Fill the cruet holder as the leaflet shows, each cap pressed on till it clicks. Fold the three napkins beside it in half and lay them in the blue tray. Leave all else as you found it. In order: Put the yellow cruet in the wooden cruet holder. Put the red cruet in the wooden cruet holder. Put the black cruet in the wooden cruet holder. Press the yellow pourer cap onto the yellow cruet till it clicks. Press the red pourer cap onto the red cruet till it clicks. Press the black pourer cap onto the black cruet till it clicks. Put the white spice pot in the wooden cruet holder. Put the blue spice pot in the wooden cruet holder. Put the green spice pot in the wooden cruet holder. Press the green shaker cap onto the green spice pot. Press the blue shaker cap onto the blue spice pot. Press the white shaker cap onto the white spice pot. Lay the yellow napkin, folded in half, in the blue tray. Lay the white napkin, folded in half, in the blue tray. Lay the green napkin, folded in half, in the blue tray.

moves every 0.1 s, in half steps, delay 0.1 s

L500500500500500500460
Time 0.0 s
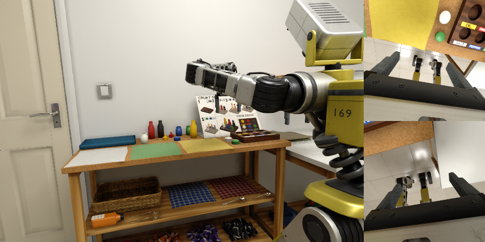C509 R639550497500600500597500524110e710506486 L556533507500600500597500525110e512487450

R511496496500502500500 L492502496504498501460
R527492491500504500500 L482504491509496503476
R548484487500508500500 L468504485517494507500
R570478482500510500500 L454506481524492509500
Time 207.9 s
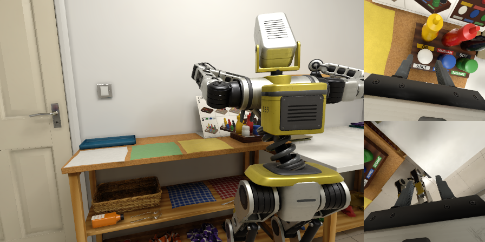C509 R661534507500600499593500464052e716505469 L585548532491593535596499526052e520480513

R421500510499524503500 L447486485491478492500
R421500510499524503500 L434496485489474491500
R422500512496522501500e462478579 L428500485487470492500
R422502512496522501500e459476574 L426500484487470492500
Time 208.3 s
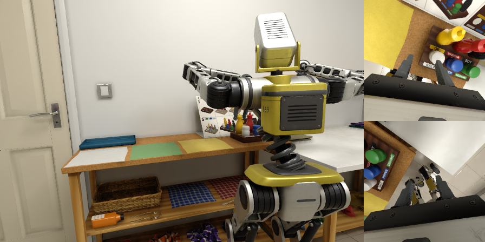C509 R646534509498600498587500451052e711502482 L574546529492596528591496541052e510480511

R422502512499522503500 L426500484489472491500
R422504512499522503500 L424500485489472491500e421510458
R423506514499522503500 L424500485489472491500e424512453
R423508514499522503500 L426500484488470489500e427518450
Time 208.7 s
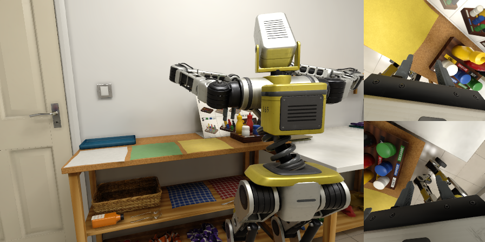C509 R627535512497600496577500436052e698497501 L556546525494598517578494562052e489483501

R423508514499522503500 L427500483488470489500e430522447
R423510514501522502500 L427500483489472491500e436524443
R425512514501522502500 L426500484487472492500e438526438
R425512514499522503500 L426500486487472492500
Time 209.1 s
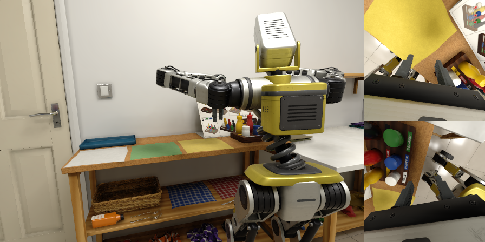C509 R610537515495600496565500424052e684495512 L540546521500600507562495578052e474488488

R423514514499522503500 L429500487489472491500
R425514514499520503500 L432502486489472491500
R425514516501520502500 L441504487488470489500
R425514516501520502500 L446506490489470491500
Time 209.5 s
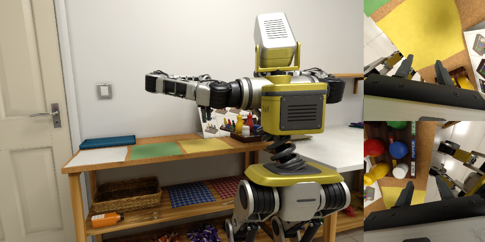C509 R594540518494600496552500415052e669494519 L526546518507600499544498590052e465495474

R423514514499520503500 L445512492492470494500
R425514514499522503500 L441520492497470499500
R425516516501522502500 L441524494498468501500
R425520516501522502500 L446526494500468500500
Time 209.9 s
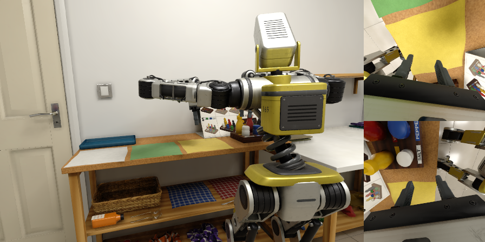C509 R578544521492600497538500407052e654494523 L514550516510599497522500598052e461501464

R427526515499522504500 L451528497500468500500
R433534513499520504500 L455530498500468500500
R440544515501514502500 L458532499501468502500
R445552513 L461532498501468502500
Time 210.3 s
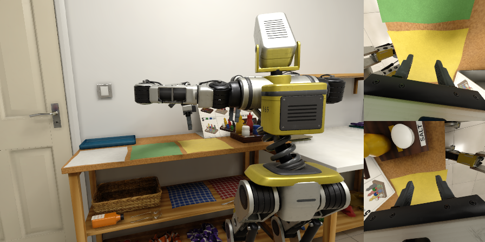C509 R563551524490599497524500403052e641498525 L504556515510599500498500600052e459505455

R454560513 L468530500500468500500
R462566512 L477532501500468500500
R468570510 L486548502500478500500
R470570510 L494562502500490500500
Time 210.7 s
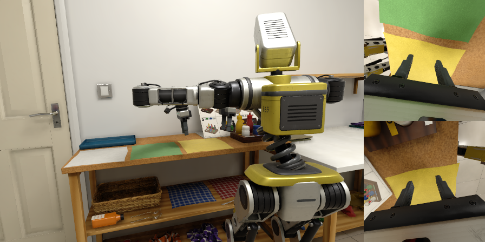C509 R555563526490599498524500403052e633503525 L499563515510599502478500598052e458507451

R473562509 L505562503
R477550507 L514554504
R483538505 L516540505
R489524504 L511526503
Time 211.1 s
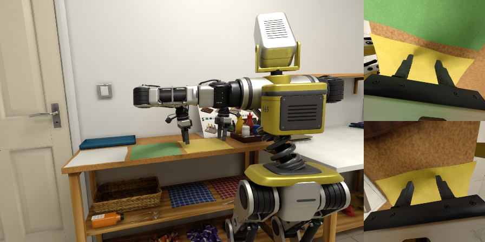C509 R550575527490599498524500403052e627511524 L500575516510599502476501597052e458508453

R494512502 L505512503
L503504501
R500500500
hold
hold
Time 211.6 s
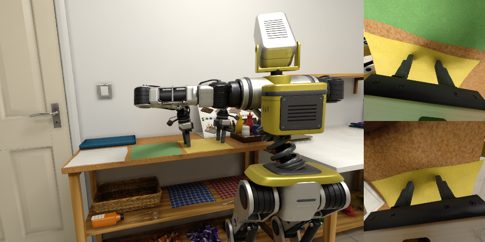C509 R548578528490599498524500403052e625513523 L501578516510599502476500597052e459508455

R500502500 L500500500
R500504500 L500502500
R500506500 L500504500
R500506500
L500502500
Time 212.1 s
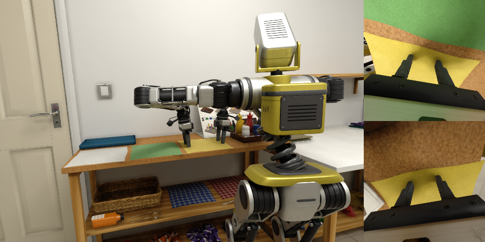C509 R548579528490599498524500403052e625513523 L501578516510599502476500597052e459509455

R500502500 L500502500
R498504501 L500504500
hold
R499506498
